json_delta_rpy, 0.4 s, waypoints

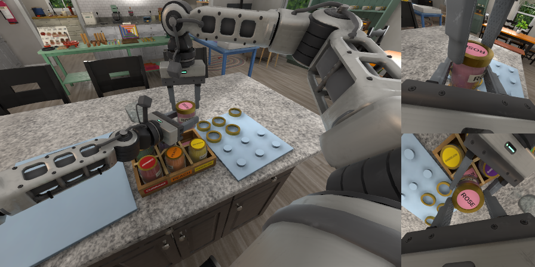R 466 -243 183, 0 0 -100, 45 89 0, 59. L 466 -246 139, 26 -96 -14, -97 -26 0, 60. Base. Head -35 42. Camera 109 -48 426, 61 -43 -66, -58 -82 0

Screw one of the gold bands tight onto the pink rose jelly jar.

{"right": {"position": {"x": 0.0, "y": 0.0, "z": 1.8}, "rotation": {"roll": 0.0, "pitch": 0.0, "yaw": -10.6}, "grip": 0.41}, "left": {"position": {"x": -0.5, "y": 0.2, "z": 0.2}, "rotation": {"roll": -0.1, "pitch": -0.2, "yaw": 0.1}, "grip": 0.52}, "base": {"forward": 0.0, "left": -0.1, "turn_left": 0.0}}
